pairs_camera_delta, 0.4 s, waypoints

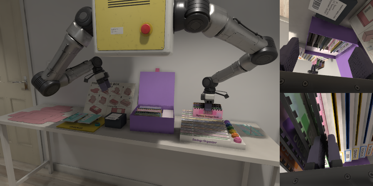R 442 102 1061, -1 98 20, -28 19 -94, 10. L -222 -36 1080, 39 91 17, 3 -20 98, 94. Base. Camera 1253, 0 -98 -20

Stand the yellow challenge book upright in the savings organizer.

R: position x=+0 y=-5 z=-1 grip=+13 | base forward=+0 left=+0 turn_left=+0.0
